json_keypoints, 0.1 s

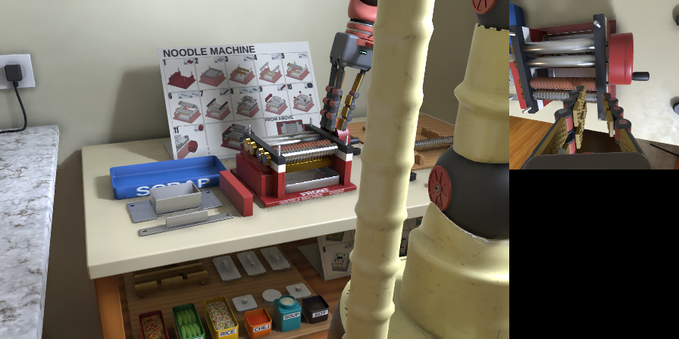R 505 -53 145, -3 24 -97, 8 -97 -24, 25. Camera -359 430 432, 87 -30 -38, -32 -95 0
{"arm": {"points": [508.1, -81.6, 261.2, 503.3, -31.2, 150.1, 506.7, -74.8, 139.3]}}

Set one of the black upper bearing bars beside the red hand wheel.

{"arm": {"points": [509.8, -85.7, 257.8, 505.0, -36.4, 146.3, 508.6, -80.1, 135.9]}}
